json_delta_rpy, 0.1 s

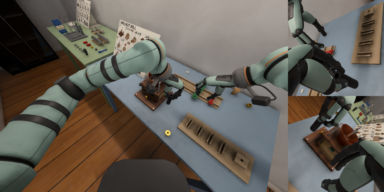R 405 -247 201, 1 -1 -100, 64 77 0, 29, tips 12 19 104, 18 60 105, 4 60 105. L 401 -112 197, 0 0 -100, -5 100 0, 9, tips 12 -28 104, 19 -48 105, 3 -50 105. Base. Head 0 43. Camera 166 -2 514, 60 0 -80, 0 -100 0

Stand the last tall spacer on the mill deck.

{"right": {"grip": 0.35}, "left": {"position": {"x": 17.3, "y": 6.7, "z": 13.0}, "rotation": {"roll": 0.0, "pitch": 0.1, "yaw": -0.5}, "grip": 0.00}}
